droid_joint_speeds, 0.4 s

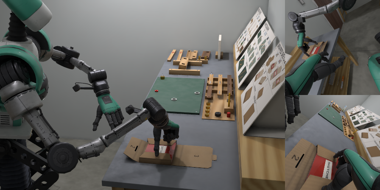R joints 34 24 -16 95 53 -82 -35, 545 -158 32, 1 0 -100, 56 83 1, 67, tips 16 -9 122, 15 101 125, 6 44 74, -10 40 66, -22 39 60. L joints 57 55 -73 131 59 -54 3, 351 38 30, 1 0 -100, -36 93 0, 45, tips 76 -64 98, 21 -132 107, 3 -115 125, -16 -85 121, -28 -59 100. Torso joints 233. Base. Camera 290 -1422 724, 13 93 -35, 99 -15 -2

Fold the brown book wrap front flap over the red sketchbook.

[0.00, 0.00, 0.00, 0.00, 0.00, 0.00, 0.00, 0.47, 0.000, 0.000, 0.000, 0.001, -0.007, 0.003, 0.000, 0.000, 0.000, 0.000, 0.000, 0.000, 0.000, 0.000, 0.000, 0.00, 0.00, 0.00, 0.00, 0.00, 0.00, 0.00, 0.70, -0.033, -0.035, -0.024, 0.006, -0.004, -0.001, -0.001, -0.018, -0.017, -0.001, -0.029, -0.028, -0.002, -0.053, -0.038, 0.000, 0.000, 0.000, 0.000]
